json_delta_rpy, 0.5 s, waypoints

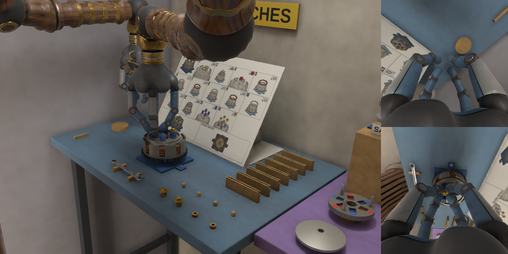R 501 405 925, -1 -1 -100, 79 -62 0, 16, tips 0 -16 179, 17 0 179, 0 19 180, -19 1 181. L 614 642 933, 0 0 -100, -100 6 0, 26, tips 0 23 179, 23 0 179, 0 -23 179, -23 0 179. Base. Camera -71 -396 1307, 62 70 -36, 75 -66 1

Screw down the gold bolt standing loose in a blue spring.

{"right": {"position": {"x": -0.6, "y": 0.1, "z": 1.3}, "rotation": {"roll": 0.1, "pitch": -0.5, "yaw": -49.2}, "grip": 0.01, "thumb": {"thumb_x": 0.0, "thumb_y": 3.9, "thumb_z": -1.8}, "index": {"index_x": -4.3, "index_y": -1.0, "index_z": -1.7}, "middle": {"middle_x": 0.6, "middle_y": -7.8, "middle_z": -3.9}, "ring": {"ring_x": 8.2, "ring_y": -2.0, "ring_z": -4.1}}, "left": {"position": {"x": -0.2, "y": 0.3, "z": 0.0}, "rotation": {"roll": 0.0, "pitch": 0.0, "yaw": -0.3}, "grip": 0.14, "thumb": {"thumb_x": 0.0, "thumb_y": -0.3, "thumb_z": -0.4}, "index": {"index_x": 0.0, "index_y": 0.0, "index_z": -0.2}, "middle": {"middle_x": 0.0, "middle_y": -0.3, "middle_z": 0.1}, "ring": {"ring_x": 0.4, "ring_y": 0.0, "ring_z": 0.1}}, "base": {"forward": 0.2, "left": 0.0, "turn_left": 0.0}}
